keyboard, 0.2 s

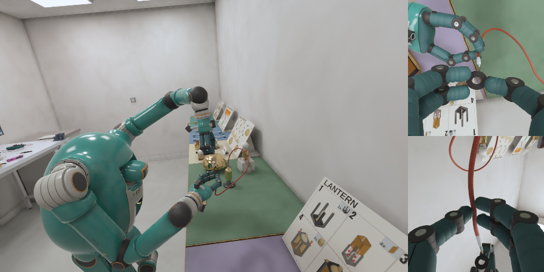R 4 391 672, 50 -4 87, -87 2 50, 2, tips 0 -12 146, 12 7 148, -12 7 148. L 4 293 685, 13 98 -14, 30 9 95, 14, tips 0 18 130, 12 -13 131, -12 -14 130. Base. Camera 643, -3 30 95, 100 10 0

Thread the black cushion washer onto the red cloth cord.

R> x2 L> a1 f13 w2 k1 x14
